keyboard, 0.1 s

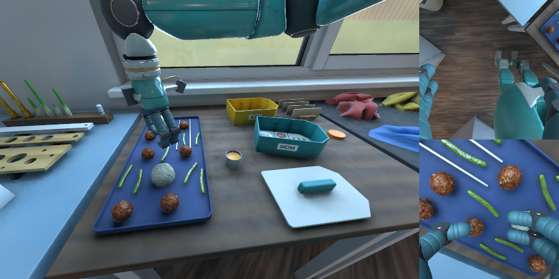R -122 203 285, 0 100 0, 66 0 -75, 40, tips 0 -29 130, 12 28 131, -12 28 131. L -303 -158 -126, 0 100 0, 70 0 72, 126, tips 0 75 145, 12 -74 147, -12 -74 147. Base. Head -46 36. Camera 266, 0 58 81, 100 0 0

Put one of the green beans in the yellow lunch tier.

R> d1 f12 w2
